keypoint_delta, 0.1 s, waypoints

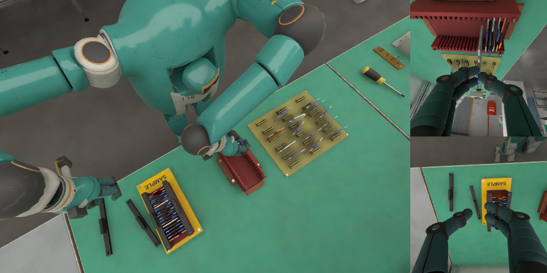R -266 478 22, 0 100 0, 85 0 53, 21, tips 0 -20 145, 12 18 147, -12 18 147. L 104 578 201, 58 78 24, -46 7 88, 0, tips 0 7 144, 12 -6 146, -12 -6 146. Base. Camera 713, -3 93 36, 100 3 0

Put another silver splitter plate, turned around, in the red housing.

R500500501497500496505500501t500500500i500501500m500501500 L501505501496504502501503494t500478487i500518490m500517491 B499500500
